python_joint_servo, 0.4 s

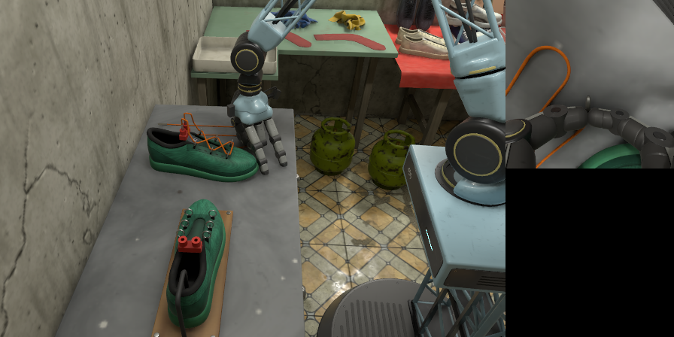R joints 44 29 27 119 -21 36 -133, 576 -201 4, 0 1 -100, -64 77 1, 0, tips 0 -14 157, 30 118 163, 0 7 159, -30 117 163. Torso joints 523. Camera 481 700 701, 7 -75 -65, -99 -10 1
arm.servo_j([0.760, 0.511, 0.464, 2.083, -0.364, 0.634, -2.313])
arm.gripper.move(0.000)
arm.move_thumb(0.000, -0.014, 0.157)
arm.move_index(0.030, 0.118, 0.163)
arm.move_middle(0.000, 0.007, 0.159)
arm.move_ring(-0.030, 0.117, 0.163)
torso.move(0.523)

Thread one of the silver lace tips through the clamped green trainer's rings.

arm.servo_j([0.773, 0.473, 0.480, 2.086, -0.339, 0.657, -2.314])
arm.move_thumb(0.000, -0.010, 0.155)
arm.move_index(0.030, 0.108, 0.169)
arm.move_middle(0.000, 0.001, 0.155)
arm.move_ring(-0.030, 0.107, 0.169)
